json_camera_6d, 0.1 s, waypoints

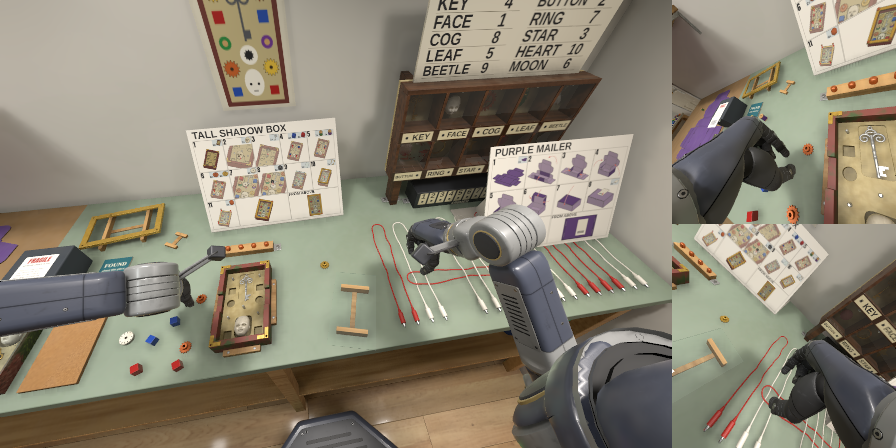R 181 78 576, 0 68 74, -31 -70 64, 24, tips 15 19 124, 15 74 125, 7 43 74, -10 40 66, -21 39 59. L -335 166 585, -1 68 73, 71 52 -47, 4, tips 15 -33 124, 15 -61 126, 6 -43 74, -10 -40 66, -21 -39 59. Base. Camera 620, 0 -68 -74
{"right": {"position": [0.181, 0.078, 0.576], "rotation": [-0.952, 0.227, -0.205, -0.306, -0.701, 0.644], "gripper": 0.024, "thumb": [0.015, 0.019, 0.124], "index": [0.015, 0.074, 0.125], "middle": [0.007, 0.043, 0.074], "ring": [-0.010, 0.040, 0.066], "little": [-0.021, 0.039, 0.059]}, "left": {"position": [-0.335, 0.166, 0.585], "rotation": [0.699, -0.518, 0.493, 0.715, 0.520, -0.467], "gripper": 0.004, "thumb": [0.015, -0.033, 0.124], "index": [0.015, -0.061, 0.126], "middle": [0.006, -0.043, 0.074], "ring": [-0.010, -0.040, 0.066], "little": [-0.021, -0.039, 0.059]}, "base": [0.000, 0.000, 0.000]}

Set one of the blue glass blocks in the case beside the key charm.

{"right": {"position": [0.181, 0.078, 0.576], "rotation": [-0.952, 0.227, -0.205, -0.306, -0.701, 0.644], "gripper": 0.024, "thumb": [0.015, 0.020, 0.124], "index": [0.015, 0.073, 0.125], "middle": [0.007, 0.043, 0.074], "ring": [-0.010, 0.040, 0.066], "little": [-0.021, 0.039, 0.059]}, "left": {"position": [-0.365, 0.178, 0.573], "rotation": [0.874, -0.352, 0.334, 0.485, 0.644, -0.592], "gripper": 0.005, "thumb": [0.015, -0.033, 0.124], "index": [0.015, -0.061, 0.126], "middle": [0.006, -0.045, 0.072], "ring": [-0.010, -0.040, 0.066], "little": [-0.021, -0.039, 0.059]}, "base": [0.001, 0.000, -0.001]}
